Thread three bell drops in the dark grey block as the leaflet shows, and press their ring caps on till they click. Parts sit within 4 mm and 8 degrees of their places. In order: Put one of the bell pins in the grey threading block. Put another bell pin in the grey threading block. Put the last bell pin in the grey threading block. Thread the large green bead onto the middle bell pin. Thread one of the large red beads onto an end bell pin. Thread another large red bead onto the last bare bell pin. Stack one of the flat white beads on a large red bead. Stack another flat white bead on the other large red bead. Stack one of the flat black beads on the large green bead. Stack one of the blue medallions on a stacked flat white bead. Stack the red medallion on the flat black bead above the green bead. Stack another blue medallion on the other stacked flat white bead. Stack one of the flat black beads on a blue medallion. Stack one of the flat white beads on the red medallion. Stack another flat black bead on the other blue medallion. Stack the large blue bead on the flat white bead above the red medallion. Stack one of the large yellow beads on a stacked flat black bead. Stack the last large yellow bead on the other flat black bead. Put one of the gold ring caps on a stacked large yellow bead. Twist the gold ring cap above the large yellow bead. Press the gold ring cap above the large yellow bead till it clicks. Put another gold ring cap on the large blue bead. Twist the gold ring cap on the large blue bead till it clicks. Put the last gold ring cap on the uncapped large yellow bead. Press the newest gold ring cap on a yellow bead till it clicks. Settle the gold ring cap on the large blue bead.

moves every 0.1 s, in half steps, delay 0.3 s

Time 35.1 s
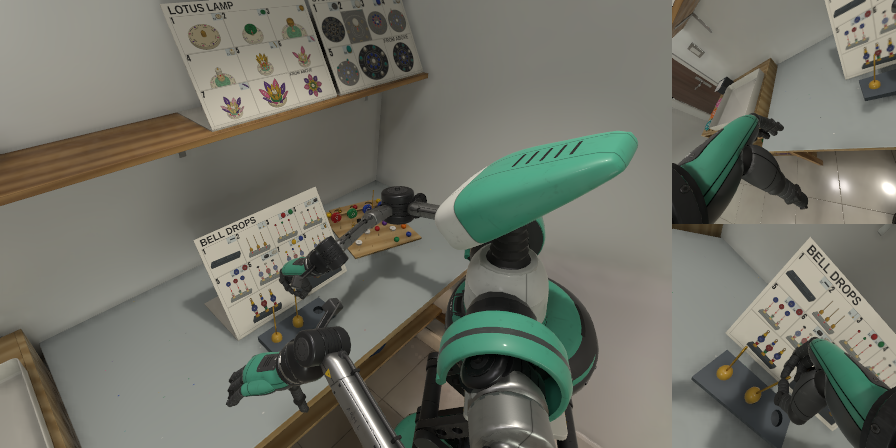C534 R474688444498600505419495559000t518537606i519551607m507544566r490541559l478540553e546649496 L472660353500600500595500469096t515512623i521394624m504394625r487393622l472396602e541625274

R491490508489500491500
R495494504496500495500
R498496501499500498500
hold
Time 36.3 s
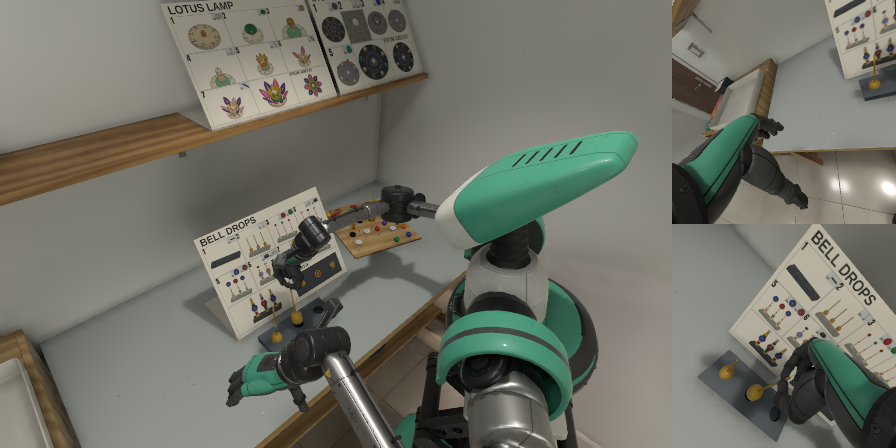C534 R471685446512599492421514559000t518536606i519551608m507544566r490542559l478540553e545648495 L472660353500600500595500469096t515512623i521394624m504394625r487393622l472396602e541625274

R503506500505500503500
R505502496505500506500
R508502493505500509500
R510502494506500510500
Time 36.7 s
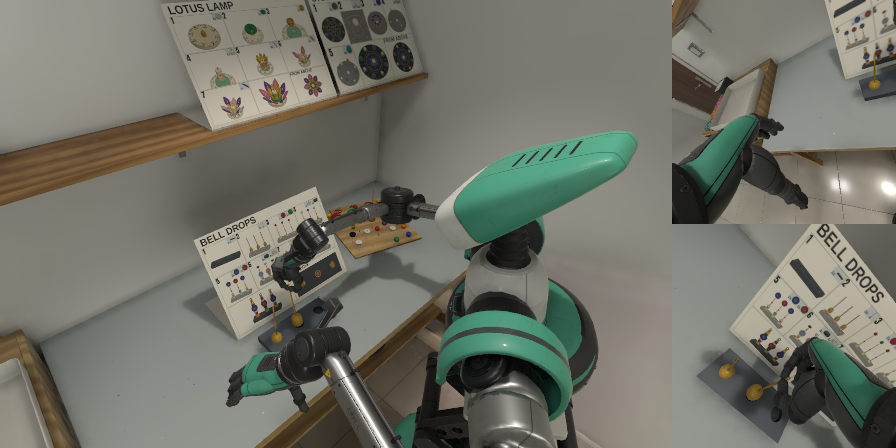C534 R471687446513599492421515559000t518536606i519551608m507544566r490542559l478540553e545649495 L472660353500600500595500469096t515512623i521394624m504394625r487393622l472396602e541625274

R510502494508500509500
R510502494507500508500t500503499
R511504491507500508500m500500501r500499501
R511504491507500508500t500502499l501500501
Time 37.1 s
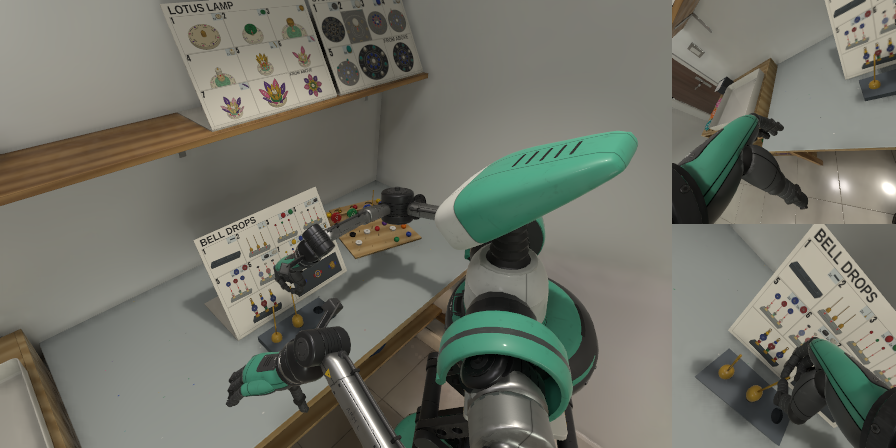C534 R472688445507600496420508560000t518536606i519551608m507544566r490542559l478540553e546649496 L472660353500600500595500469096t515512623i521394624m504394625r487393622l472396602e541625274

R511504491505500506500
R509504492504500507500m500500501
R509506495505500506500
R507506496504500505500e501496502
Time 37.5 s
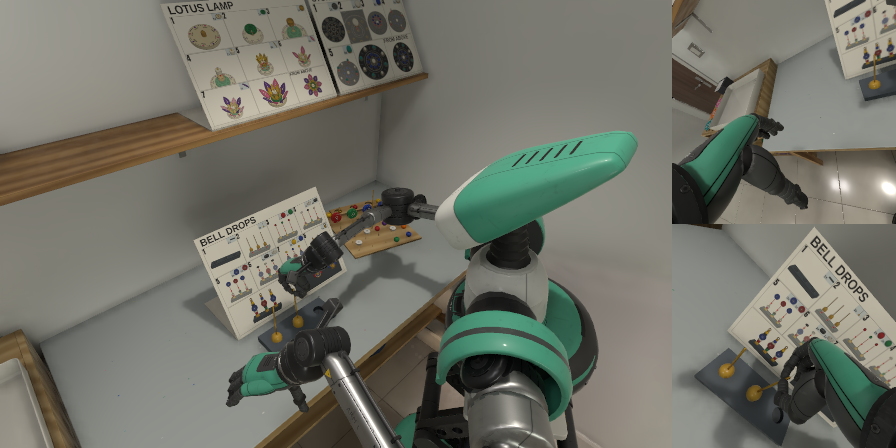C534 R474689444501600501420500560000t518537606i519551608m507544567r490541559l478540554e546650496 L472660353500600500595500469096t515512623i521394624m504394625r487393622l472396602e541625274

hold
hold
hold
hold
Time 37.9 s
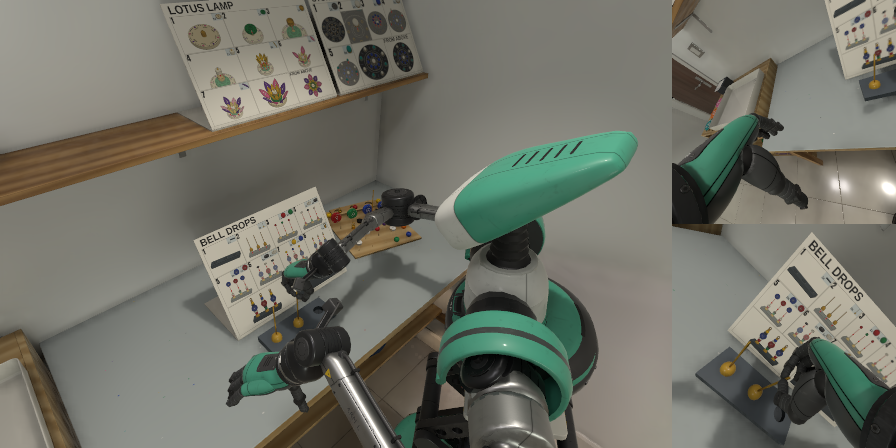C534 R475690443497600504420495560000t518536606i519551608m507544567r490541560l479540554e546650496 L472660353500600500595500469096t515512623i521394624m504394625r487393622l472396602e541625274

Rt500501499i500499499
Rt500499500i500499500
Ri500501500
Rt500498500i500502500
Rt500498500i500503500
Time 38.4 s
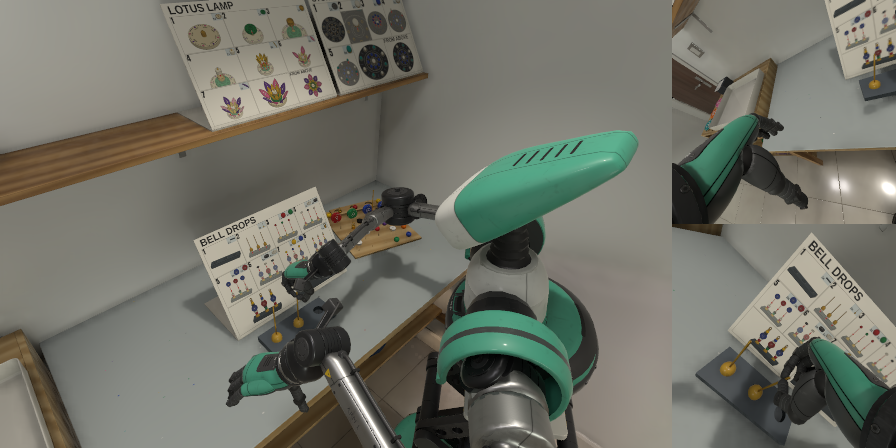C534 R475690443497600504420495560000t518536606i519552608m507544567r490541560l479540554e546650496 L472660353500600500595500469096t515512623i521394624m504394625r487393622l472396602e541625274

Rt500497500i499503500
Rt500492501i499511500m500500502r500500502l500500502
Rt500494501i499510500m500499504r500499504l500499504
Rt500498500m499500505r500499505l500499504
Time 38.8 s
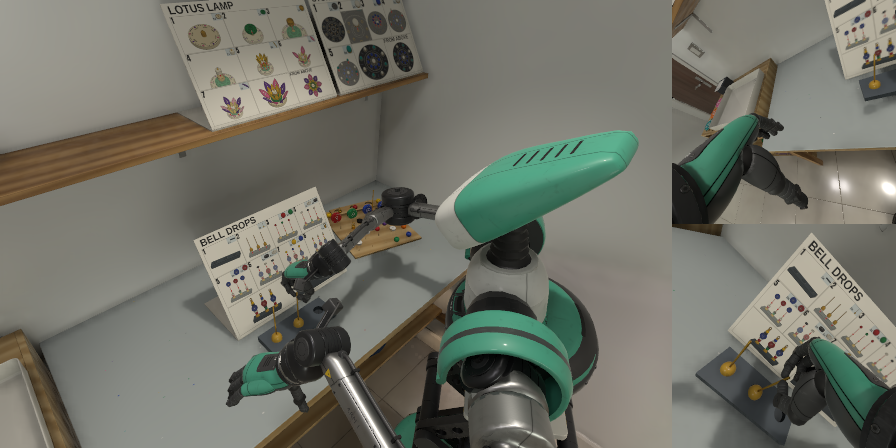C534 R475690443497600504420495560000t518534606i519554608m507544568r490541560l479540554e546650496 L472660353500600500595500469096t515512623i521394624m504394625r487393622l472396602e541625274

Rm499500504r500499503
R502490499r500500502l500500502
R502472499m500500502
R506458510
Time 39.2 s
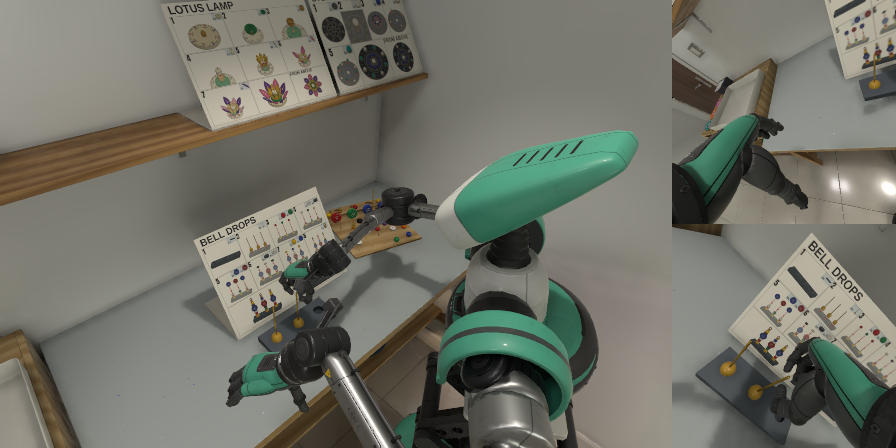C534 R475690443497600504420495560010t518529607i518564608m506543572r490540564l479539558e546650496 L472660353500600500595500469096t515512623i521394624m504394625r487393622l472396602e541625274

R517456528r500500501
R532464555501502502500
R547476581501504502500e563486559
R556488594500504500500e583488568
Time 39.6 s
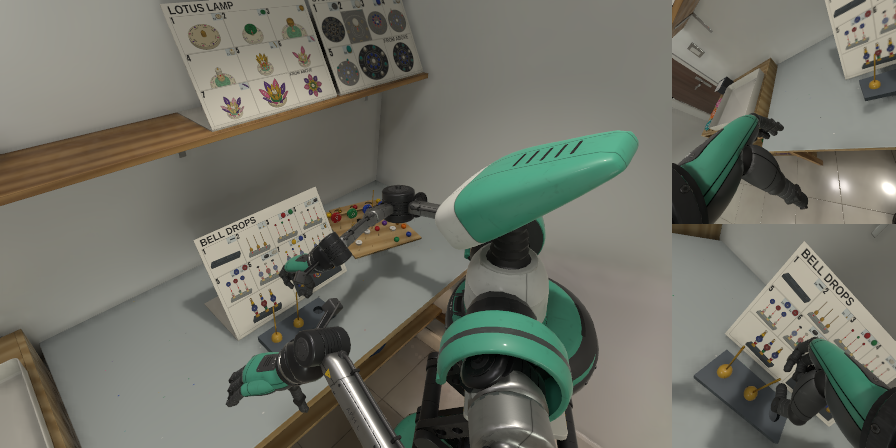C534 R476684444497600504420495560009t518529607i518565608m506543574r490540565l479539560e546648497 L472660353500600500595500469096t515512623i521394624m504394625r487393622l472396602e541625274

R559492600500504500500e595490563
R557494599500506500500e601488555
R557494599e605484547
R557496599500504500500e611482538
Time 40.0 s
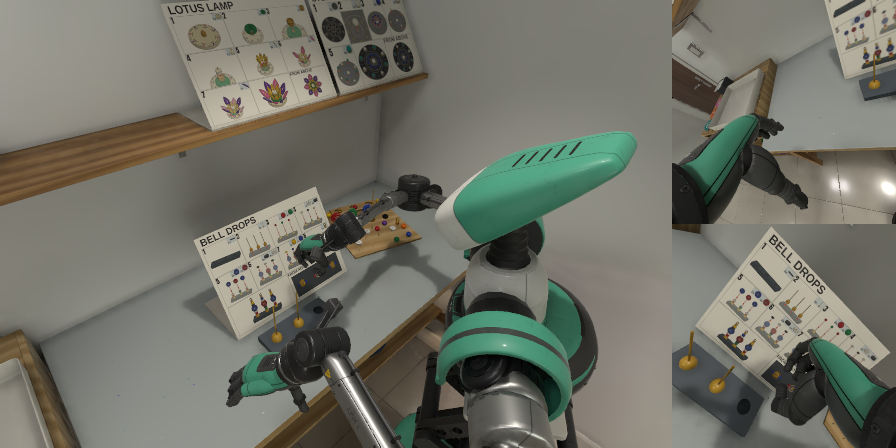C534 R486680461496600505421494561009t518529607i518565608m506543574r490540566l479539560e558646508 L472660353500600500595500469096t515512623i521394624m504394625r487393622l472396602e541625274

R559496600502506499500e614480530
R554494601502506499500
R554494601500504500500
R552494601500504500500
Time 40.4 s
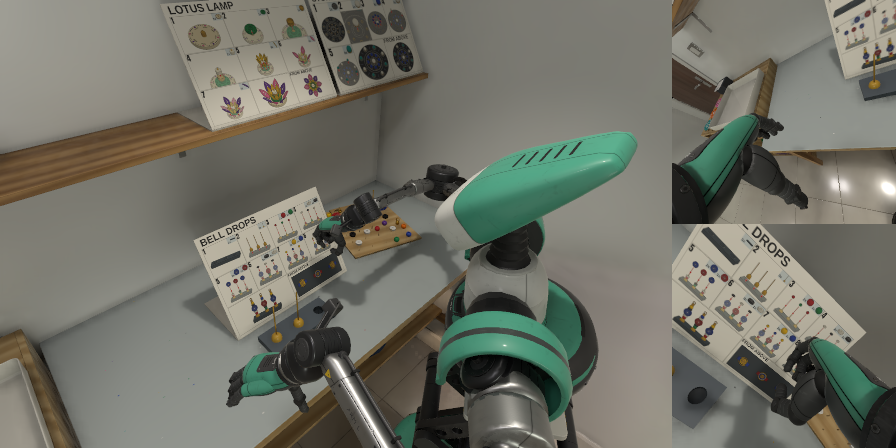C534 R498679482495600505424493564009t518529607i518565608m506543574r490540566l479539560e581643519 L472660353500600500595500469096t515512623i521394624m504394625r487393622l472396602e541625274

R550494602500504500500
R549494604500506500500
R550494605
R547494605501504502500
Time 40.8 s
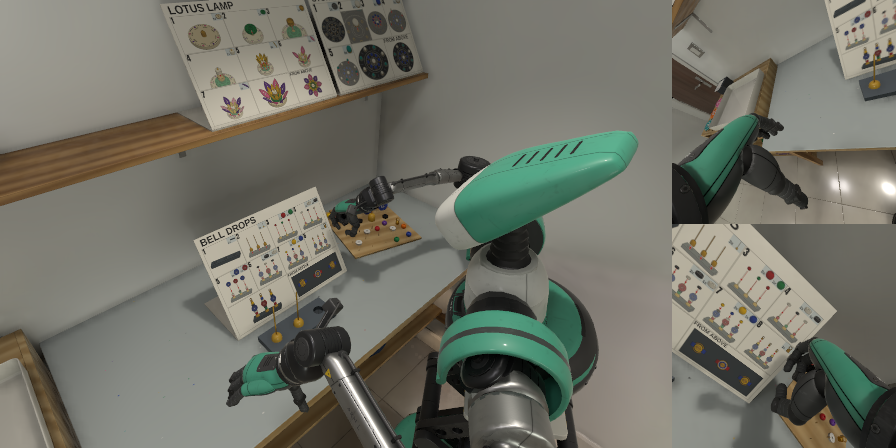C534 R508678503496600505426493567009t518529607i518565608m506543574r490540566l479539560e605638521 L472660353500600500595500469096t515512623i521394624m504394625r487393622l472396602e541625274

R547494605501506502500
R544494605
R543494606500504500500e536494484
R541494608501506502500
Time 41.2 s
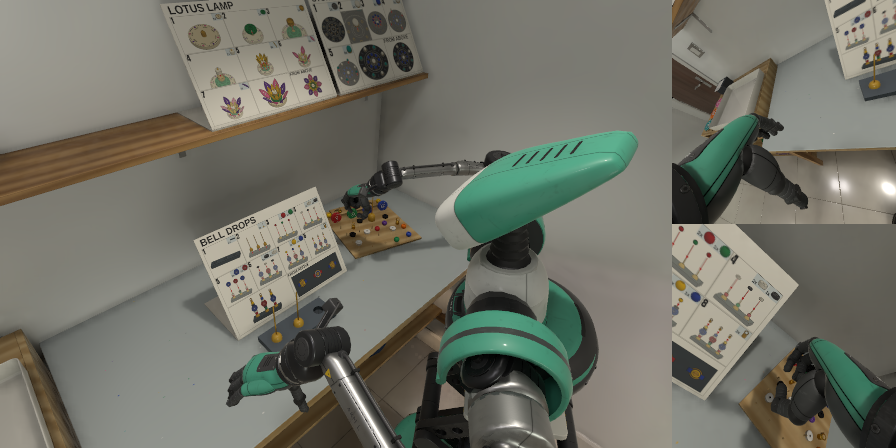C534 R518677525495600505428493569009t518529607i518565608m506543574r490540566l479539560e622632518 L472660353500600500595500469096t515512623i521394624m504394625r487393622l472396602e541625274

R541494608501506502500
R541496608
R540494606500504500500
R539502602503506500500
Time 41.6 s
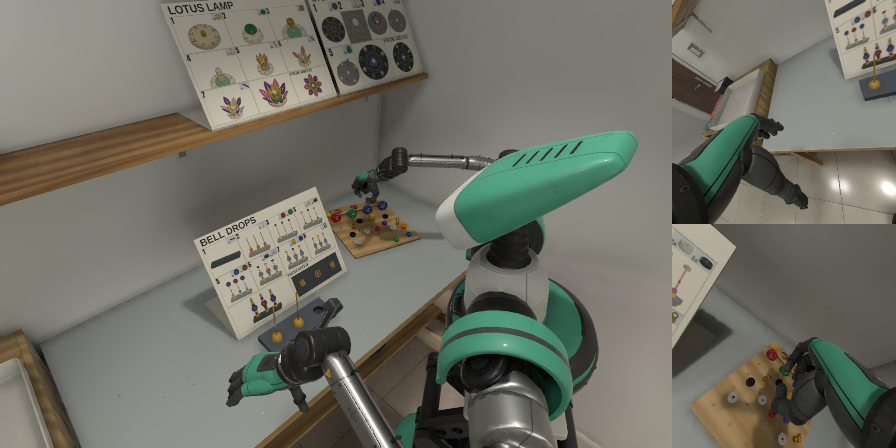C534 R527676548495600505431493572009t518529607i518565608m506543574r490540566l479539560e631630514 L472660353500600500595500469096t515512623i521394624m504394625r487393622l472396602e541625274

R535512592503506500500
R527522570
R514526541
R506522516
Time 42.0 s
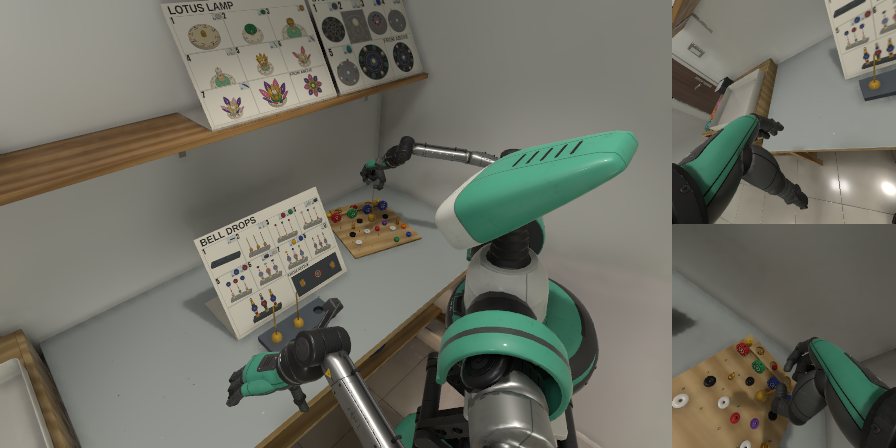C534 R535676570495600506433492574009t518529607i518565608m506543574r490540566l479539560e632629514 L472660353500600500595500469096t515512623i521394624m504394625r487393622l472396602e541625274

R503510503500502500500
hold
hold
hold
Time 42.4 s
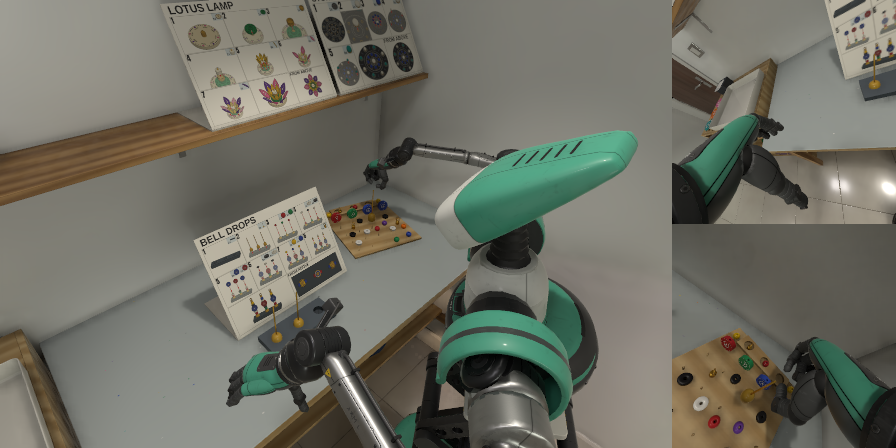C534 R538680578495600506434492574009t518529607i518565608m506543574r490540566l479539560e630629514 L472660353500600500595500469096t515512623i521394624m504394625r487393622l472396602e541625274

R500500500
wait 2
R497512503
R495524504
R495532504
R497532503
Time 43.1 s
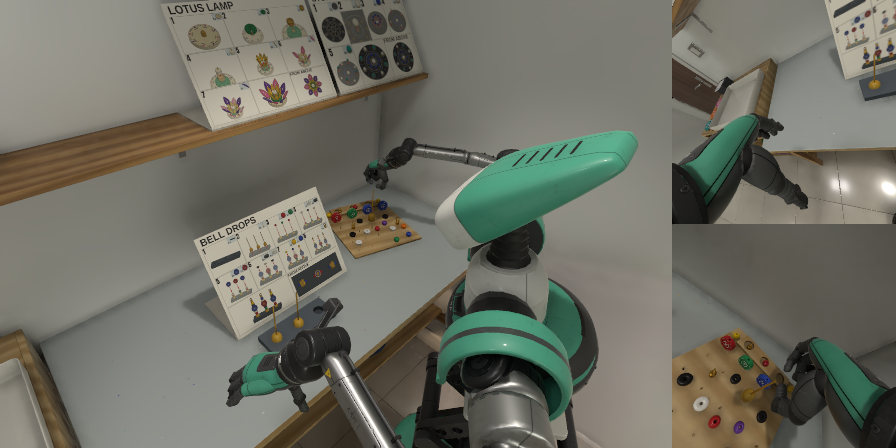C534 R538680578495600506434492575009t518529607i518565608m506543574r490540566l479539560e630629514 L472660353500600500595500469096t515512623i521394624m504394625r487393622l472396602e541625274

R500532500
R500524500
R501514502
hold
